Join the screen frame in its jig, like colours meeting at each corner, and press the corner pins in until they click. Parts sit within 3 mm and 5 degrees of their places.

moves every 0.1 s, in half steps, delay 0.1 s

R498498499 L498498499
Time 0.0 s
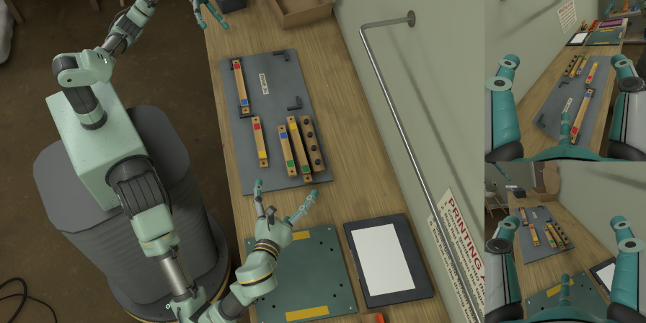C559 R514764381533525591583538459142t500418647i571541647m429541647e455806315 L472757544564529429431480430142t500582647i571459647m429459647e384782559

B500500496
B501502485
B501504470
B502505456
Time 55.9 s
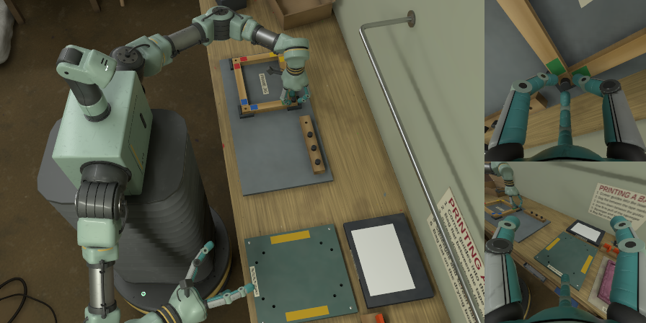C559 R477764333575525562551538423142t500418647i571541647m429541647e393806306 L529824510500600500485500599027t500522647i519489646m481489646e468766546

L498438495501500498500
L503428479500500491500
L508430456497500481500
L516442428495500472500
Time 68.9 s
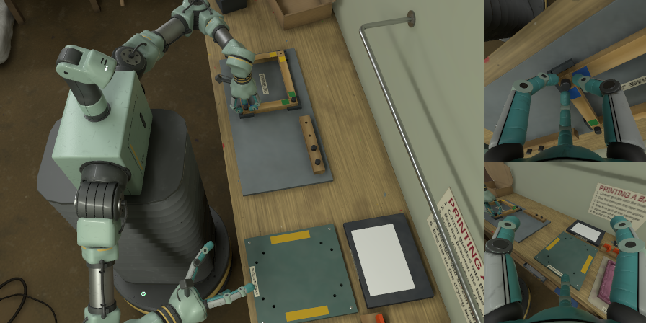C559 R477764333575525562551538423142t500418647i571541647m429541647e393806306 L486825504500600500485500599026t500522647i518490646m482490646e447768562

L499460502
L500442500
L513430486499500488500
L533428469497500472500
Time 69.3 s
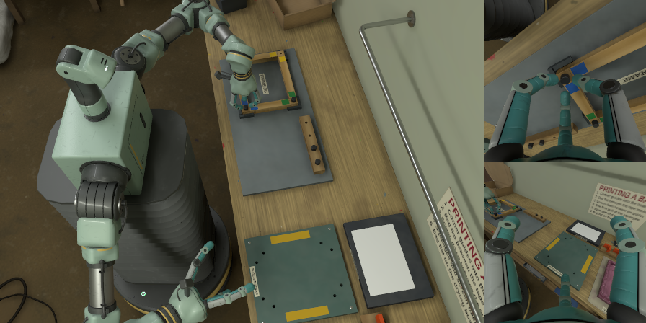C559 R477764333575525562551538423142t500418647i571541647m429541647e393806306 L486819504500600500485500599026t500522647i518489646m482490646e448766562

L558438447491500450500
L581452429487500435500
L596466415481500433500
L603478410478502440500
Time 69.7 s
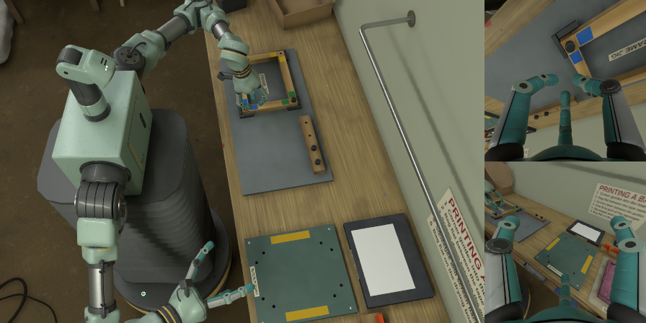C559 R477764333575525562551538423142t500418647i571541647m429541647e393806306 L496810496525597496486507599027t500522647i518489646m482490646e451765561

L609488406479502458500
L613494407483502475500
L615500406489502500500
L617504407497502521500
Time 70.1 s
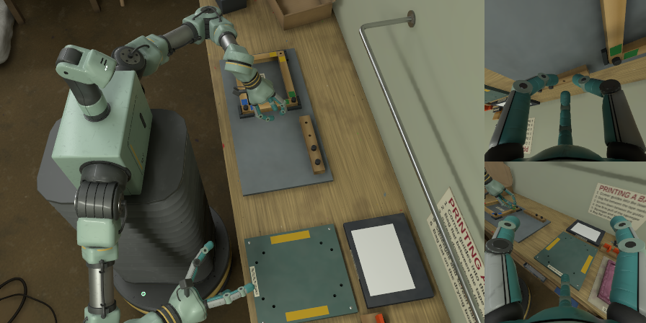C559 R477764333575525562551538423142t500418647i571541647m429541647e393806306 L517808480545588486490521597027t500522647i518489646m482490646e462773550

L612510409505502537500
L603514414514502548500
L591518422518500554500
L581524431521500553500
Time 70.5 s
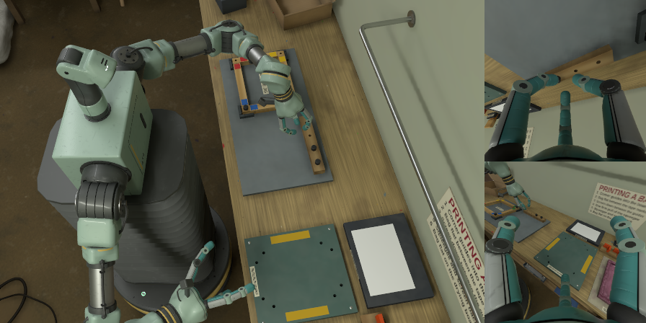C559 R477764333575525562551538423142t500418647i571541647m429541647e393806306 L532811468527596489487515598027t500522647i518489646m482490646e476771535

L569530443519500546500
L548534460516500533500
L529530478510500522500
L512520492
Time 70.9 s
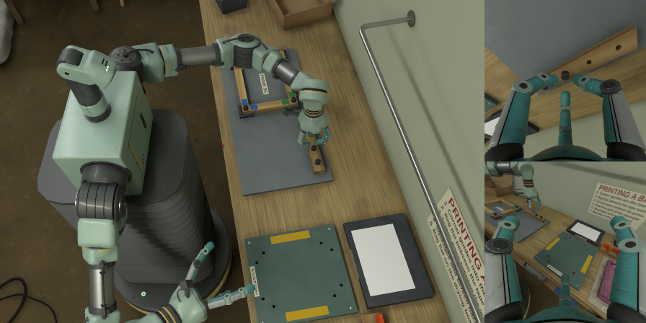C559 R477764333575525562551538423142t500418647i571541647m429541647e393806306 L542816459503600498485502599027t500522647i518489646m482490646e489764511

hold
hold
hold
hold
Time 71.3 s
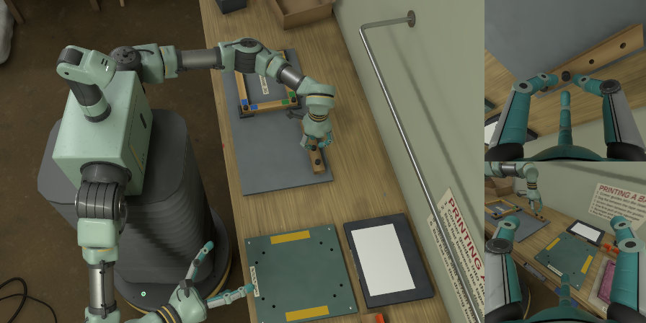C559 R477764333575525562551538423142t500418647i571541647m429541647e393806306 L543818458500600500485500599027t500522647i518489646m482490646e490763506

L499514502
L499526502
L497534503
L497530503
L497522503
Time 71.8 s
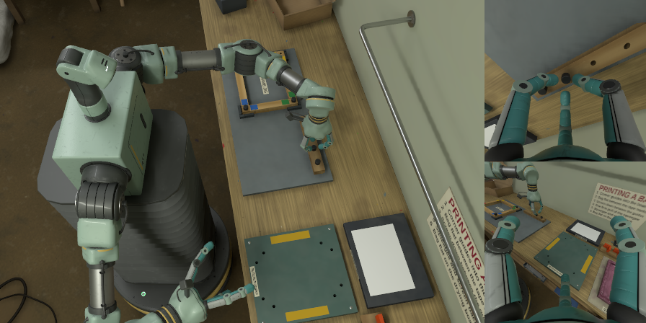C559 R477764333575525562551538423142t500418647i571541647m429541647e393806306 L543822458500600500485500599027t500522647i518489646m482490646e490766505

L499514502
hold
L497502501
hold
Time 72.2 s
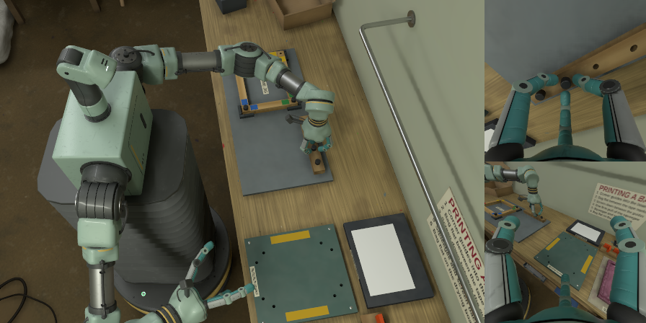C559 R477764333575525562551538423142t500418647i571541647m429541647e393806306 L543824458500600500485500599027t500522647i518489646m482490646e490767505

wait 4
L497498503
hold
hold
Lt500496500i497502500m504502500
L498496504t500495500
Lt500495500i497502500m504502500
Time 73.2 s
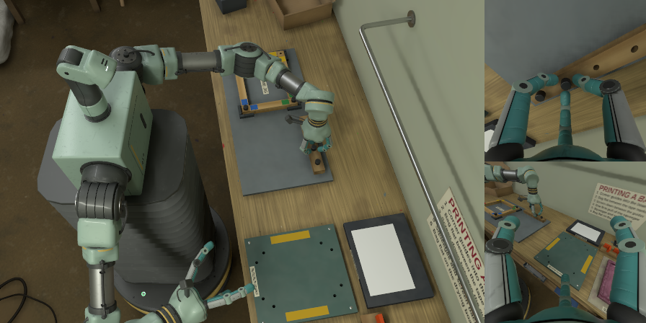C559 R477764333575525562551538423142t500418647i571541647m429541647e393806306 L542825458500600500485500599023t500520647i517490646m483491647e490767505

Lt500495500i497502500m504502500
Lt500495500i497502500m504502500
Lt500495500i497502500m504502500
Lt500499500i499500500m501501500
